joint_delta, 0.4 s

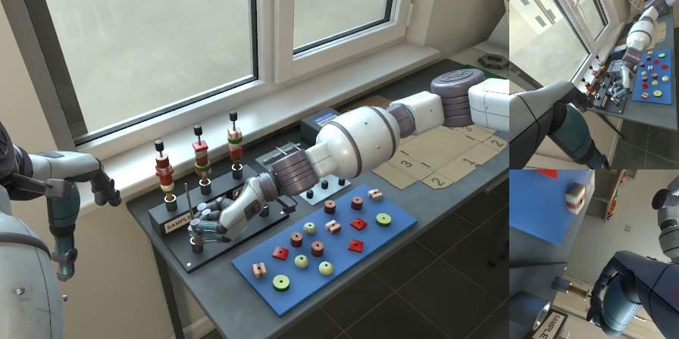R joints 95 34 -89 102 24 -5 -35, 768 153 902, 85 46 -26, -47 88 2, 0, tips 24 47 133, 28 64 135, 9 56 79. L joints 95 67 -43 99 102 -83 -27, 693 384 1117, 0 0 -100, -54 84 0, 119, tips 22 14 152, 30 -130 154, 6 -130 154. Torso joints 415. Base. Camera 207 548 1576, 53 -57 -62, -75 -66 -3

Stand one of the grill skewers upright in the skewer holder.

R490498502494494504497500t501508496i501492495m500500500 B500500500
